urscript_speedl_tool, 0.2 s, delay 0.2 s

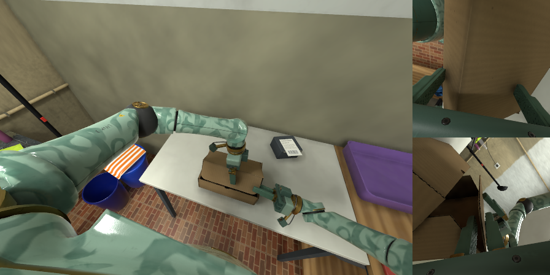R 194 550 240, -91 -9 39, -30 -50 -81, 15. L 125 545 316, 13 98 -13, 33 8 94, 110. Base. Camera 701, 0 74 68, 100 0 0

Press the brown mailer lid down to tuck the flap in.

speedl(in_tool([0.003, 0.000, -0.047, 0.00, 0.00, 0.00]), a=5) # right
rq_move(221) # right
speedl(in_tool([0.000, 0.000, 0.000, 0.00, 0.00, 0.00]), a=5) # left
rq_move(0) # left
set_base([0.000, 0.000, 0.00])
